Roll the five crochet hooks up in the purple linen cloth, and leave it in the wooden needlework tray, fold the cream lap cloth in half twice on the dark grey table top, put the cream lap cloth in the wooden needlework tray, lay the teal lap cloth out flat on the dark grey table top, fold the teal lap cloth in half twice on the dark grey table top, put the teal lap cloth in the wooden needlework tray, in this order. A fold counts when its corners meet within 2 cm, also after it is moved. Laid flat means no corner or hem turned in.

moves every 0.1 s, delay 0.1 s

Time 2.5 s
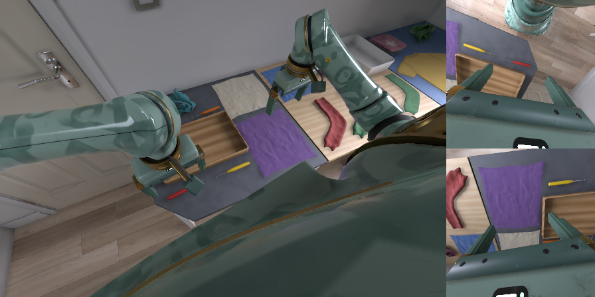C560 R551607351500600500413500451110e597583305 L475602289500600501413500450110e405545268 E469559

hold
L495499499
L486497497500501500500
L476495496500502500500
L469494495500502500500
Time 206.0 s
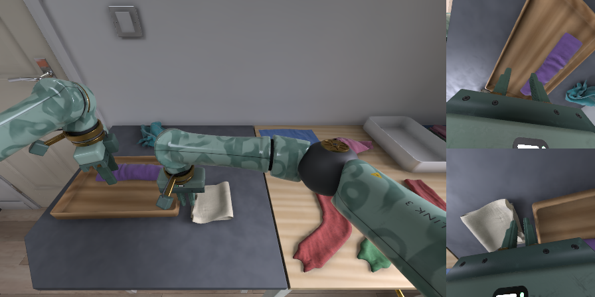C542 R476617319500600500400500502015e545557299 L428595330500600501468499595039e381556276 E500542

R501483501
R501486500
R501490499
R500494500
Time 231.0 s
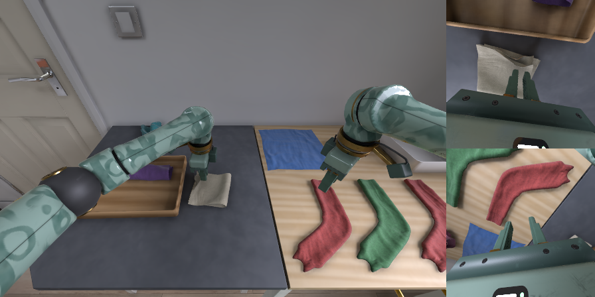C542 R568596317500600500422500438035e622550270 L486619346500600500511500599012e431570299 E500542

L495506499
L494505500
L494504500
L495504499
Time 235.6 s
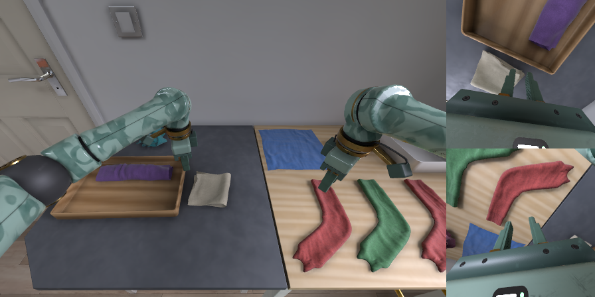C542 R568596317499600500422500438035e622550270 L471608349500600501475499597022e419563299 E500542

L479500495500483500500
L478500495500483500505
L478500494499483500500
L479499494499483500504
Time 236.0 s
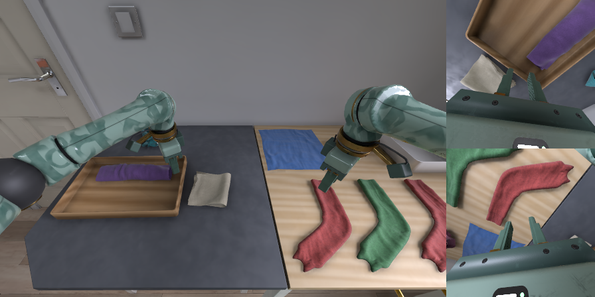C542 R568596317499600500422500438035e622550270 L462608347500600501451499587031e411561296 E500542

L479499495500483500500
L478500495500483500504
L478500495500483500500
L478499495500483500504
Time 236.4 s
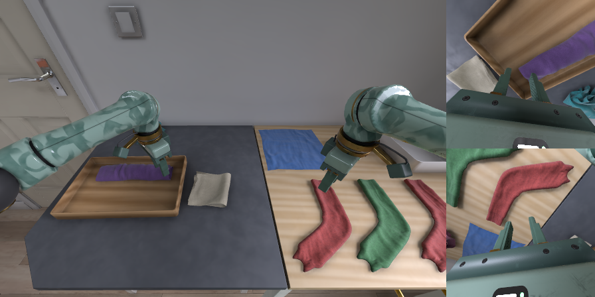C542 R568596317499600500422500438035e622550270 L452608345500600501430500571039e403560293 E500542

L479499495499483500500
L478499495499483500505
L479499495500483500500
L479499495500483500504
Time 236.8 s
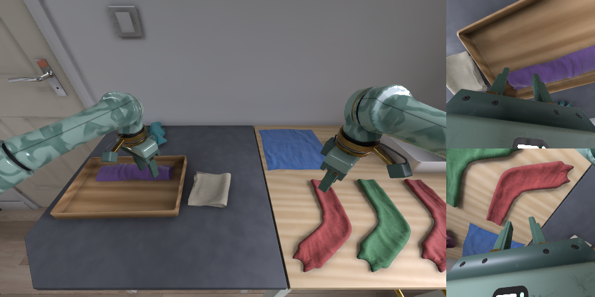C542 R568596317499600500422500438035e622550270 L443608343500600500414500551048e395558289 E500542

L478500495500483500500e487500490
L478501495500483501503
L480503495500484501500
L482506496500485500500
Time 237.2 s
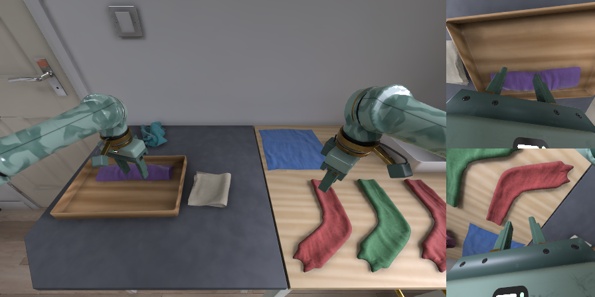C542 R568595317499600500422500438035e622550270 L434608342500600501404500527055e389558284 E500542

L484511498500486500500
L486515499500487500500
L489517500500490500500
L492518500500493500500
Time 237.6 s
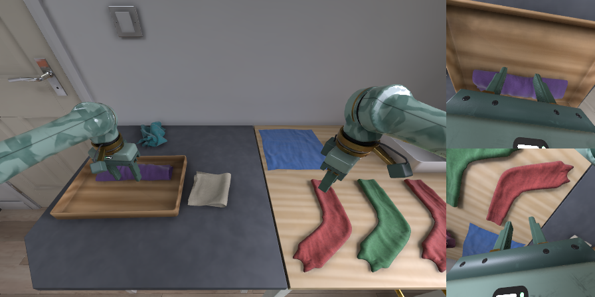C542 R568595317499600500422500438035e622550270 L426615341500600500400500506055e385559280 E500542

L496517500500496500500
L499515500
L500512500
L500509500
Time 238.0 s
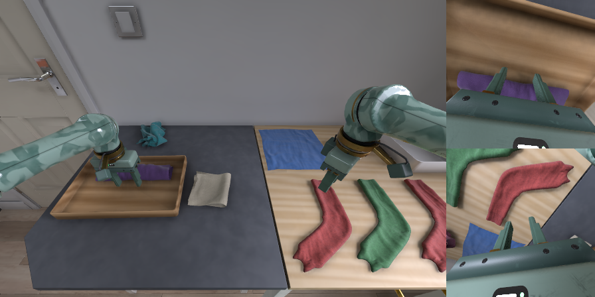C542 R568595317500600500422500438035e622550270 L425621341500600500400500502055e386562280 E500542

L500505500
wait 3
L500500500
L500500501
L500500503
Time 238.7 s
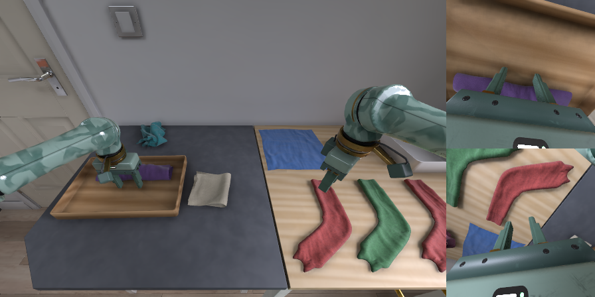C542 R568595317500600500422500438035e622550270 L425623342500600500400500502055e386563280 E500542

L500499505
L500499505
L500499505
L501499505
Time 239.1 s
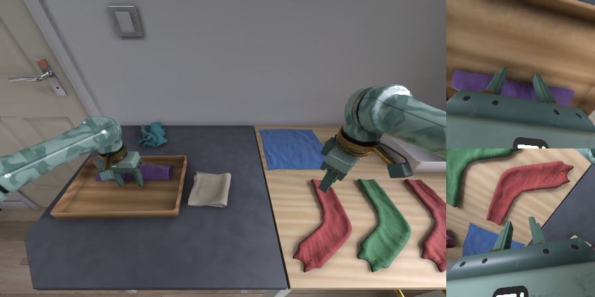C542 R568595317500600500422500438035e622550270 L425623343500600500400500502055e387563281 E500542

L501499505
L500499505
L499499505
L500500505
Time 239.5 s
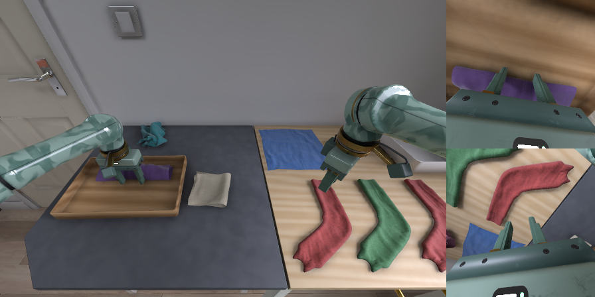C542 R568595317500600500422500438035e622550270 L426623346500600500400500502055e389563282 E500542

L500500506
L500499506
L500499505
L500500504
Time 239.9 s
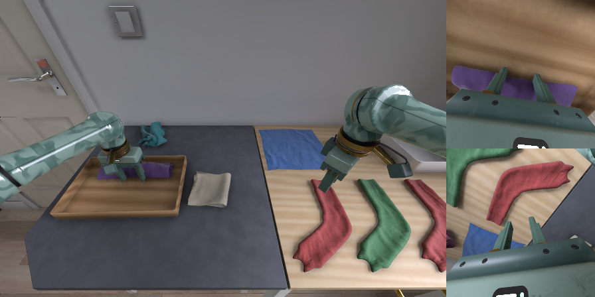C542 R568595317500600500422500438035e622550270 L426623348500600500400500502055e391563284 E500542

L500500504
hold
hold
hold
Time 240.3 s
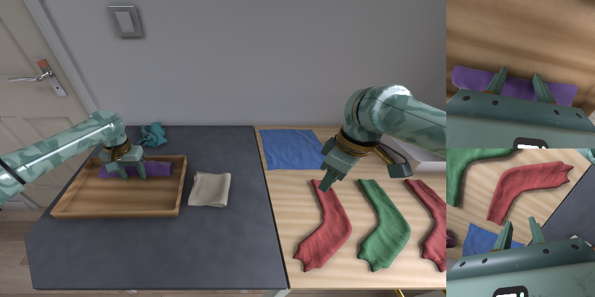C542 R568595317500600500422500438035e622550270 L426623350500600500400500502055e392563285 E500542

L500498499
L500495497
L501491495
L505484492
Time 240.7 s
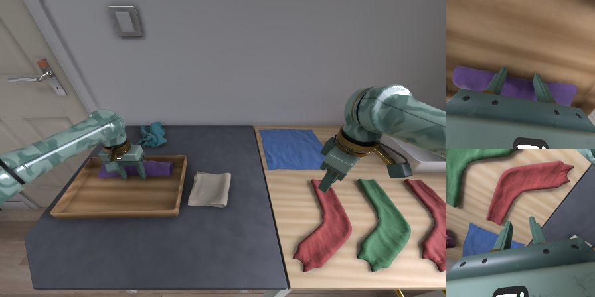C542 R568595317500600500422500438035e622550270 L426622349500600500400500502055e391563284 E500542

L510478491
L514474491
L518473492
L523478493
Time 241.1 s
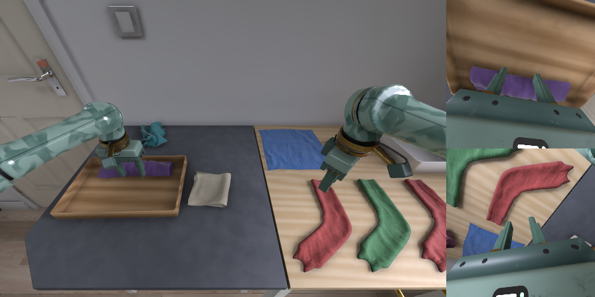C542 R568595317500600500422500438035e622550270 L429613346500600501400500502055e390559285 E500542

L528485495500501499496
L532492496
L536497496499501500500
L537500496499502500500
